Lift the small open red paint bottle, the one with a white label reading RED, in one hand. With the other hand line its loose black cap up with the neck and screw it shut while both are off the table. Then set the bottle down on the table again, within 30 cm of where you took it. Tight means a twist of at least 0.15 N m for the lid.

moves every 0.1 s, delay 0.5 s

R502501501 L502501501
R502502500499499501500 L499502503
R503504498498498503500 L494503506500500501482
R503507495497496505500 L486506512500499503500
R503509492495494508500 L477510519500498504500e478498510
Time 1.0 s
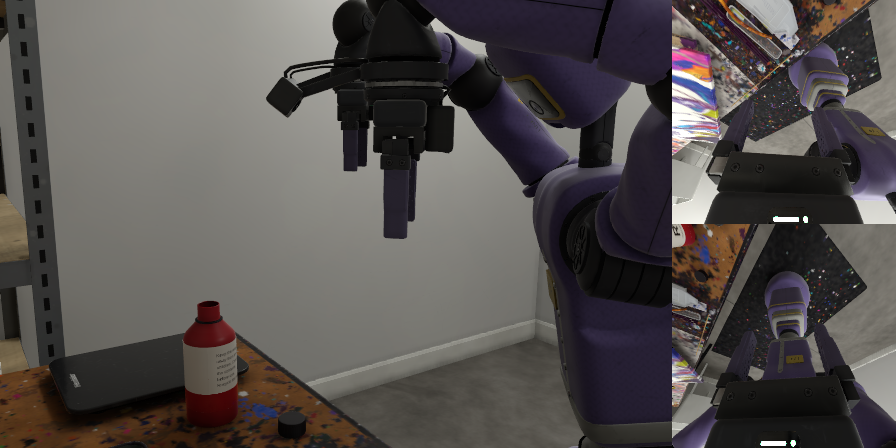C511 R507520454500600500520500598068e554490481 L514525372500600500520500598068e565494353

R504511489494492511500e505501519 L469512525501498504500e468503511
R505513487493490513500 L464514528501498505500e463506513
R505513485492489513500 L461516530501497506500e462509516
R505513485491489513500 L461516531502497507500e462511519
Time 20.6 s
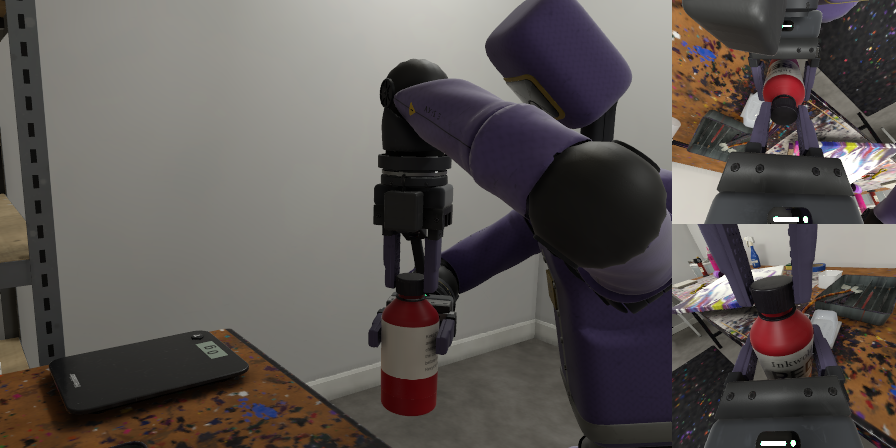C511 R518557388471500404404501529056e543570486 L519545392500600500581500441029e543518347

L502501501500525499500
L502500501500519499500
R502500500500499501500 L502500500500514500500
L502501500499508500500
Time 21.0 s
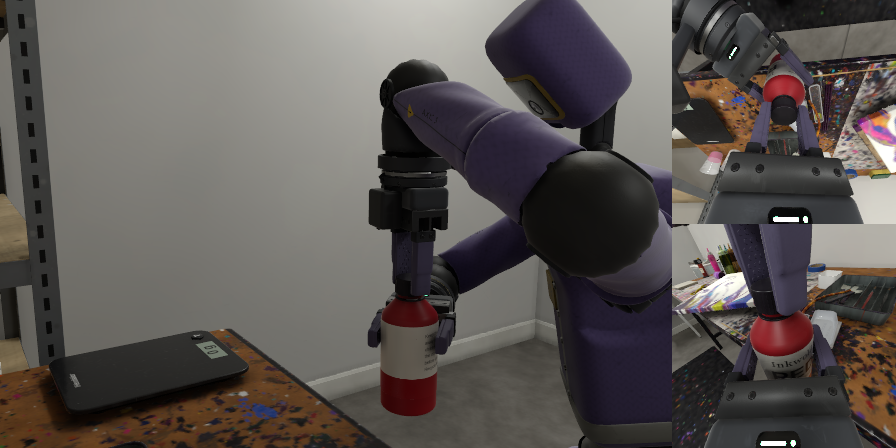C511 R517557388471500404404501529056e543570486 L519545392500600500522500403029e543518346

hold
L501500501500502500500
hold
hold
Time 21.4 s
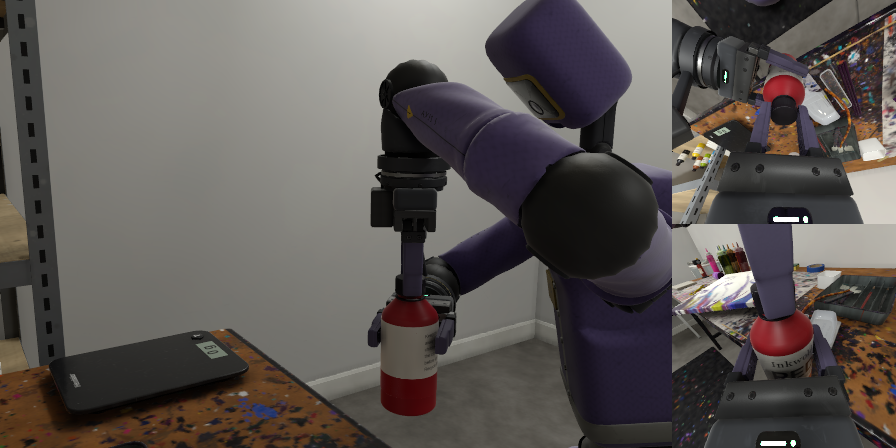C511 R517557388470500405405501530056e543571486 L519545393501600500490500401029e543519346

L502501501500511500500
L502501501500520500500
R502500501 L501500501500519500500
L501500501500516500500
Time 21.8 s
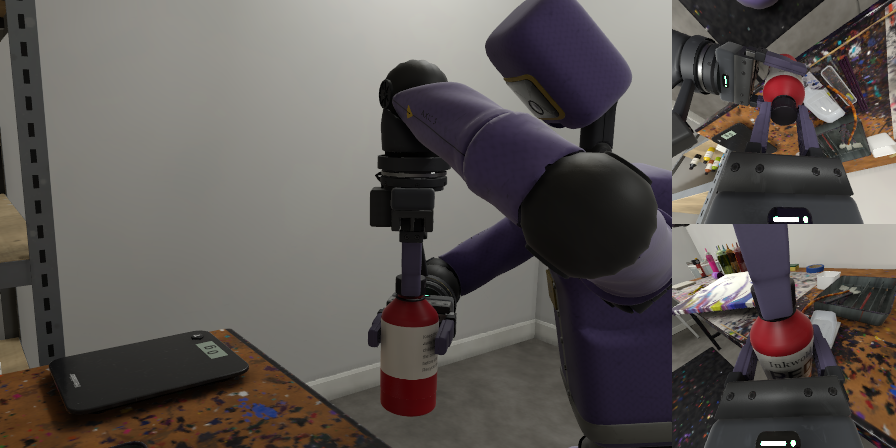C511 R517557388470500405405500530056e543571486 L519545392500600500485500401029e543518347

L502501501500510501500
hold
hold
R502500500500498500513
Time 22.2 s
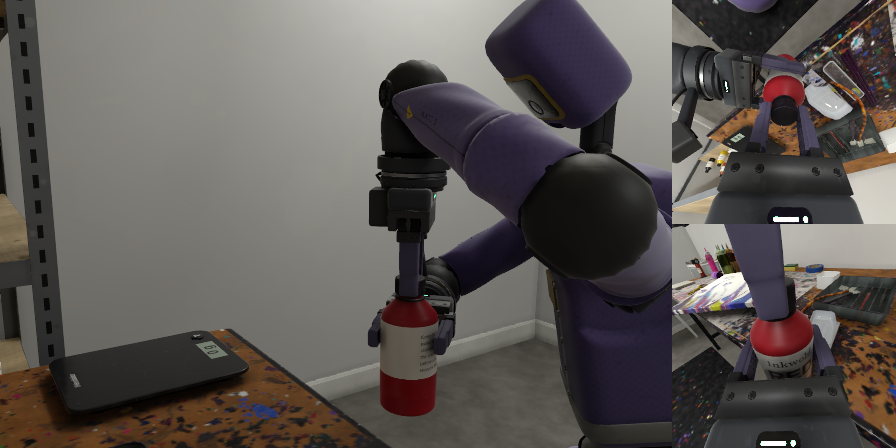C511 R517557388469500405405500531055e543571486 L519545392501600500469500405029e543519347

hold
hold
hold
R502501502
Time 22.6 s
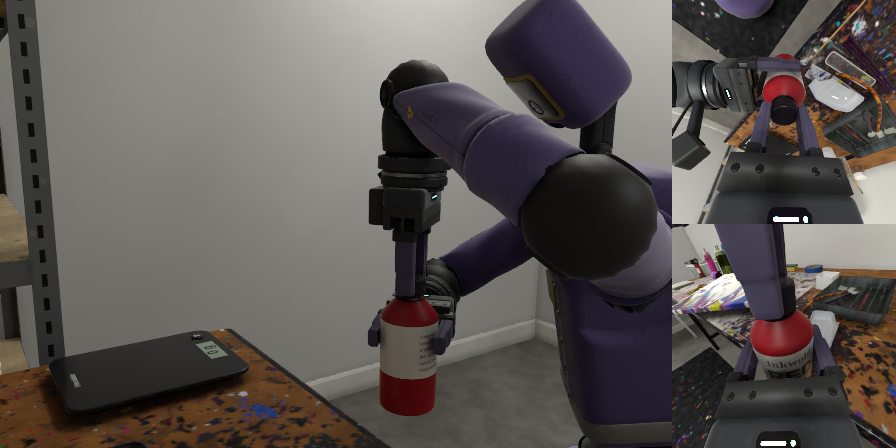C511 R517557388469500405405500531055e544571486 L519545392500600500460500408028e543519346

R504501506
R506501511 L500499501
R508501520 L495500502500499500500
R510501528 L488501504500497500500e495492507
R511500532 L477501507500495500500e490490512
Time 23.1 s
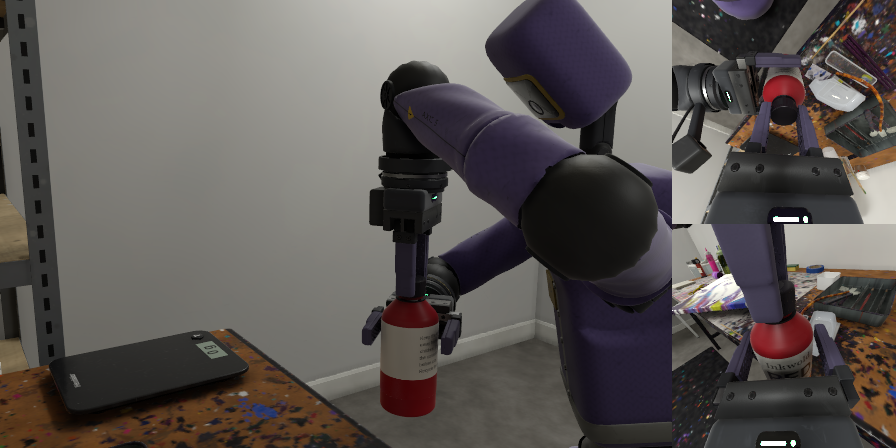C511 R517557388470500405405500530068e543570486 L519545392500600500458500409028e543519346

R512500531 L465501509499494501500
R509501523 L457502511500493501500
R506501514 L452502511500491501500e479486529
R504501506 L450502511500491502500e477489533
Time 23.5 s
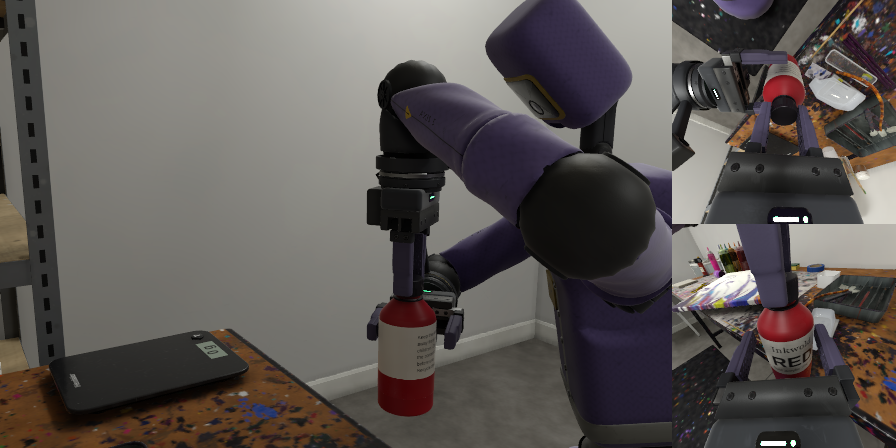C511 R520557394470500404404500530068e546570495 L517545393501600500459500409028e542517348

L452503511500492502500
L461508510500493502500
L471512508500494502500
L483514505
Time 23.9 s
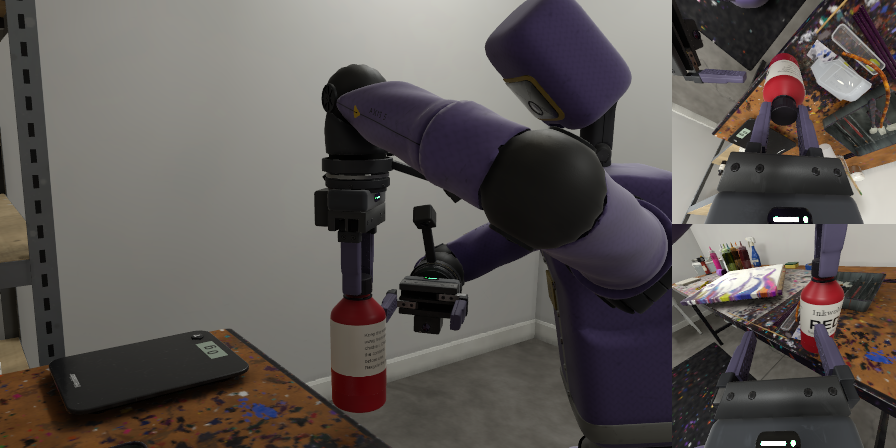C511 R523557406470500404404500530068e551568505 L501546397502600500468501405028e534513357

L492516503500498501500
L498513501
L501509500500500500500
L502505500
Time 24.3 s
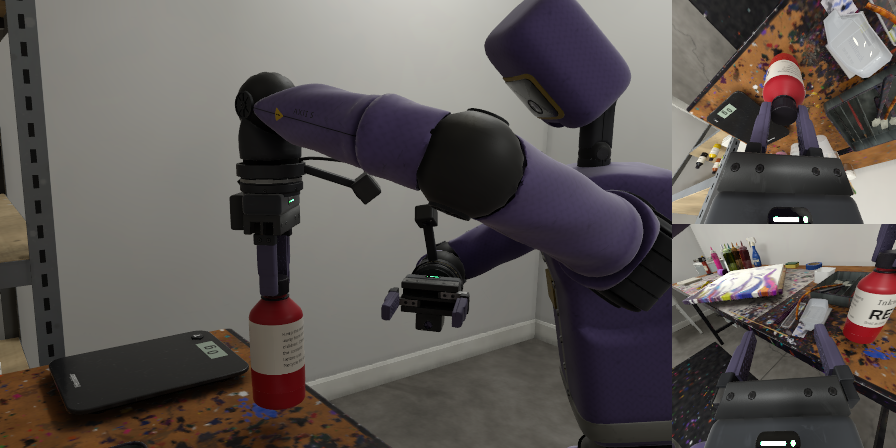C511 R524557407471500404404500529068e551568505 L481548401501600500480500402028e525513370

L502503501
L502502501500499500500
hold
L502502500500500500500
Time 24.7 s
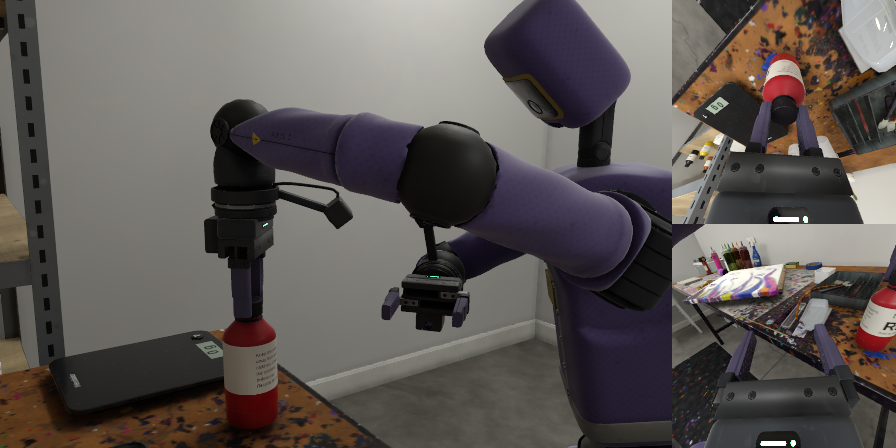C511 R524557407471500404404500529068e551568505 L477554402500600500482500402028e524515371

hold
hold
L502500500
hold
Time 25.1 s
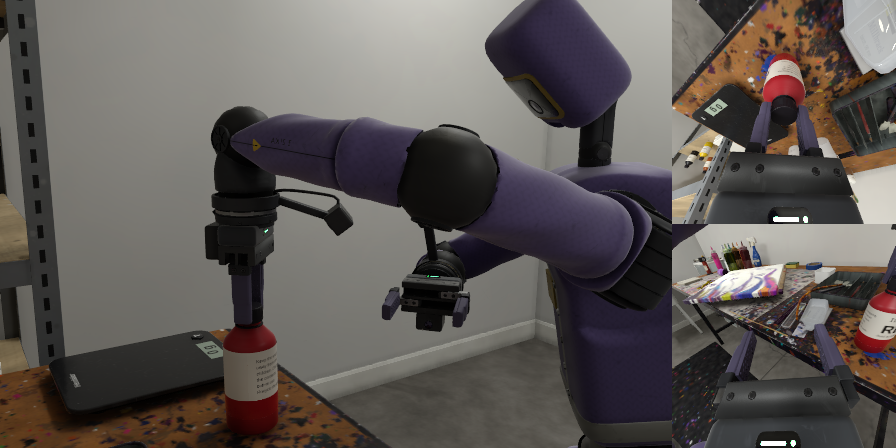C511 R524557407471500404404500529068e551568505 L477555402500600500483500401028e524515371

hold
hold
L502501501500500500520
hold
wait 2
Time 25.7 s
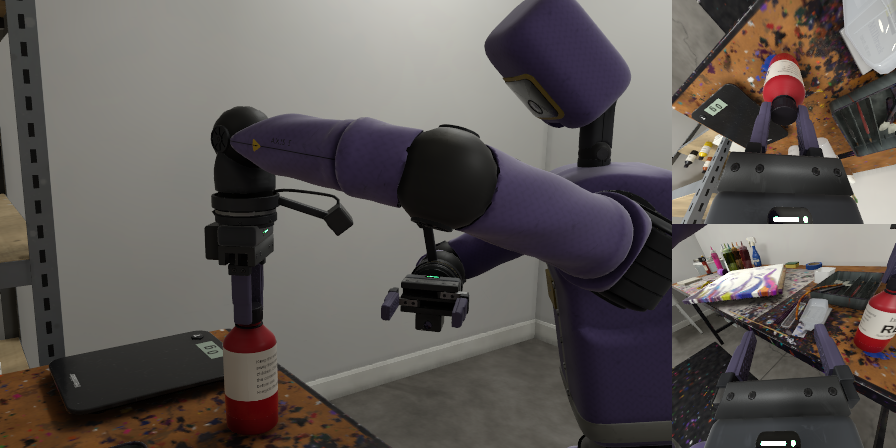C511 R524557407471500404404500529068e551568505 L477555402500600500483500402028e524515370

hold
hold
L502500500
L502498500
L502494500500499500520
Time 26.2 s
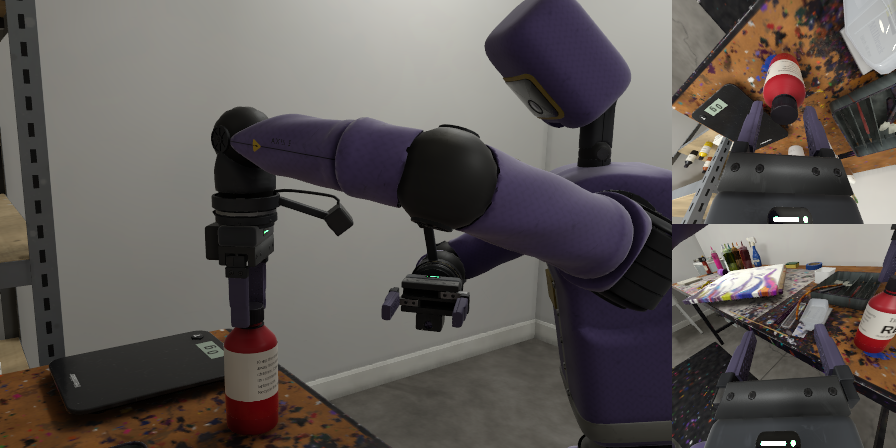C511 R524557407471500404404500529068e551568505 L477555402500600500483500402048e524515371

L503487500
L506480500
L511474500
L515470500
L518472499
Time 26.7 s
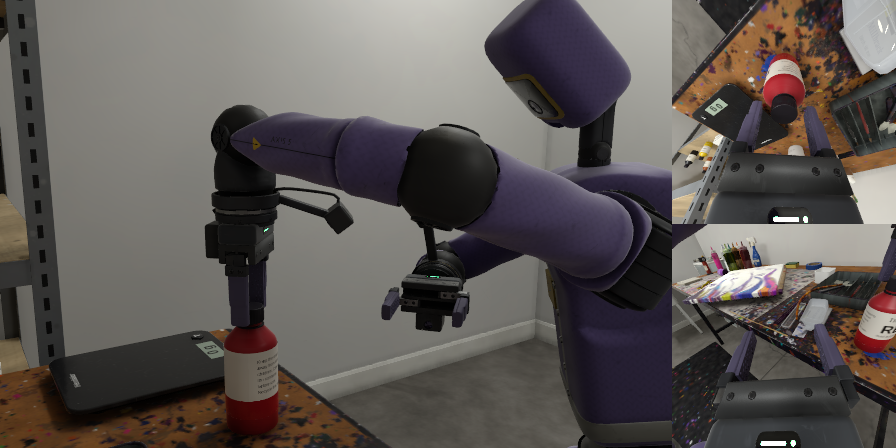C511 R524557407471500404404500529068e551568505 L477554402501600500483500401048e524514371

L519478499
L515485499
L510491500
L506496500
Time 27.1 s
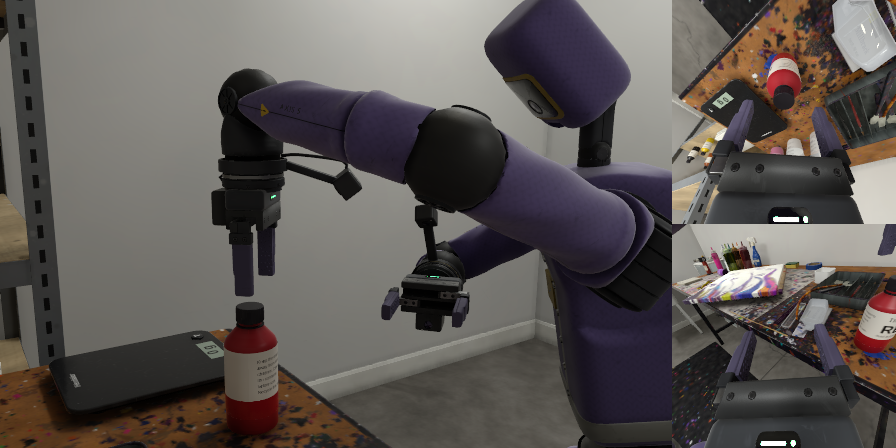C511 R524557407471500404404500529068e551568505 L481543401500600500483500401068e526509371

hold
hold
hold
hold
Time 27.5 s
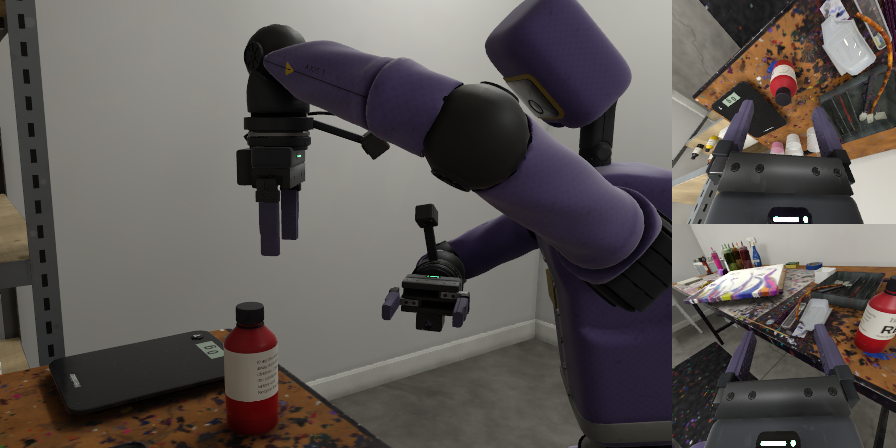C511 R524557407471500404404500529068e551568505 L487535401500600500483500401068e529506369

hold
hold
hold
L502500501
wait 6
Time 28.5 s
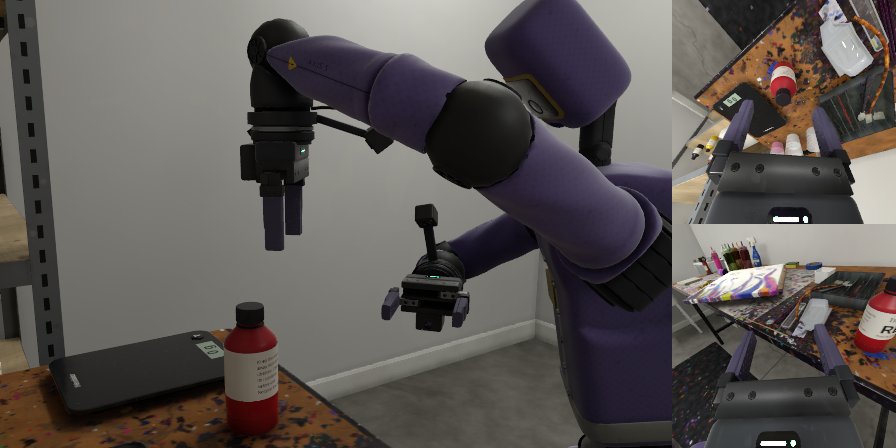C511 R524557407471500404404500529068e551568505 L487534401501600500483500401068e530506369

hold
hold
hold
hold
